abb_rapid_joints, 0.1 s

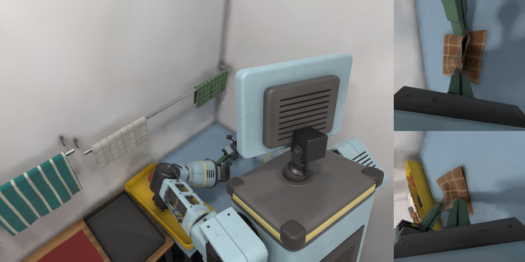R joints 44 19 -24 87 65 -76 -161, 520 -98 40, 14 71 -69, 11 -70 -70, 2. L joints 100 8 -118 99 32 -71 20, 499 -7 44, 64 -5 -77, -77 6 -64, 2. Torso joints 463. Base. Camera -122 456 1099, 60 -39 -70, -52 -85 2
T_ROB_R: MoveAbsJ [44.1,18.6,-23.6,86.8,65.1,-76.4,-161.4], vmax, fine, tool0;
T_ROB_R: g_MoveTo 1.8;
T_ROB_L: MoveAbsJ [99.7,8.2,-118.4,98.9,31.8,-71.2,20.2], vmax, fine, tool0;
T_ROB_L: g_MoveTo 2.4;
Set_torso [462.6];
Set_base [0.0,0.0,0.0];

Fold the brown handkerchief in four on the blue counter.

T_ROB_R: MoveAbsJ [43.2,18.9,-23.6,87.3,65.1,-76.1,-161.7], vmax, fine, tool0;
T_ROB_R: g_MoveTo 3.2;
T_ROB_L: MoveAbsJ [99.2,8.1,-118.6,99.3,31.1,-71.8,20.8], vmax, fine, tool0;
T_ROB_L: g_MoveTo 4.1;
